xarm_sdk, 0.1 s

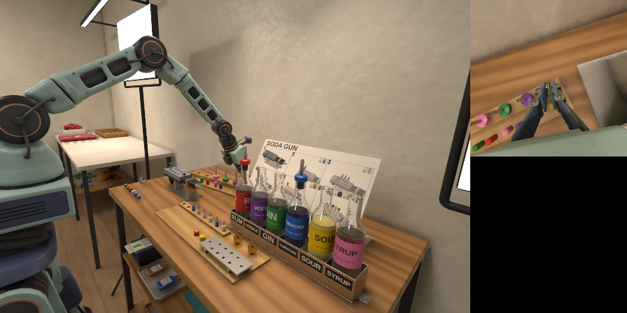R 749 -7 70, 51 0 -86, -1 -100 -1, 7. Base. Camera 63 -734 422, 63 74 -24, 77 -64 1
arm.set_servo_cartesian([748.7, -6.7, 69.8, -179.7, -30.4, -1.0])
arm.set_gripper_position(46)
base.move(0.0, 0.0, 0.0)

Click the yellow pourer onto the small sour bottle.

arm.set_servo_cartesian([748.7, -6.7, 80.8, -179.7, -30.4, -1.0])
arm.set_gripper_position(0)
base.move(0.0, -0.1, 0.0)
